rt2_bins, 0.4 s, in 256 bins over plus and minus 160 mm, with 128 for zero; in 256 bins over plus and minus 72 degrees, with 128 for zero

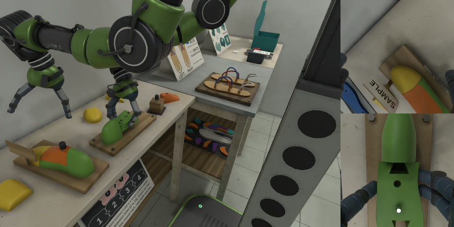R 411 149 880, -2 25 -97, 98 19 3, 48, tips 0 -32 144, 12 32 146, -12 34 146. L 558 335 954, 20 26 -95, -58 -75 -33, 126, tips 0 75 145, 12 -74 147, -12 -74 147. Base. Camera -56 574 1312, 45 -71 -54, -83 -56 5

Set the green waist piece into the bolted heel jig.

0 128 128 120 128 128 128 188 128 128 128 128 128 128 128 128 128 128 128 128 128 128 128 0 128 128 128 128 128 128 128 128 128 128 128 128
